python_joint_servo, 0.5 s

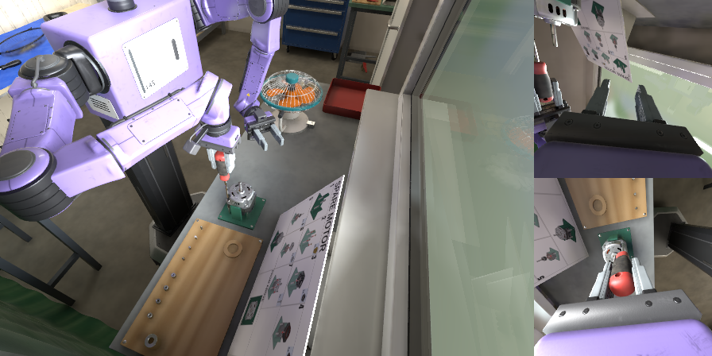R joints 88 48 92 124 -54 -112 15, 393 -126 230, 0 0 -100, -99 -14 0, 33. L joints 112 -6 8 128 -70 122 -54, 445 68 174, 80 -60 -6, 60 80 -1, 46. Torso joints 828. Base. Camera 721 -513 755, -29 58 -76, 89 46 1
right.servo_j([1.541, 0.844, 1.612, 2.173, -0.938, -1.951, 0.256])
right.gripper.move(0.033)
left.servo_j([1.954, -0.104, 0.141, 2.239, -1.223, 2.133, -0.943])
left.gripper.move(0.046)
torso.move(0.828)
base.move(0.000, 0.000, 0.000)

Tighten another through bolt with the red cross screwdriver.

right.servo_j([1.331, 0.829, 1.822, 2.183, -0.919, -2.143, -0.946])
right.gripper.move(0.000)
left.servo_j([1.952, -0.105, 0.141, 2.239, -1.224, 2.134, -0.943])
